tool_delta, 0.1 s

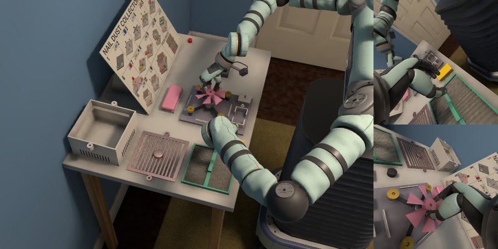R 89 1075 1006, 5 100 0, -97 5 -23, 15, tips 13 20 105, 12 57 106, 5 37 54. L 138 1069 767, 0 100 0, -37 0 -93, 33, tips 13 -16 104, 20 -62 105, 6 -62 105. Base. Camera 1166, 1 78 62, 100 -1 0

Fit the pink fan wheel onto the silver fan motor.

R503501500503497500486t500509498i501491498m500500500 L500500500500500500499t500501500i500500500m500500500 B500500500
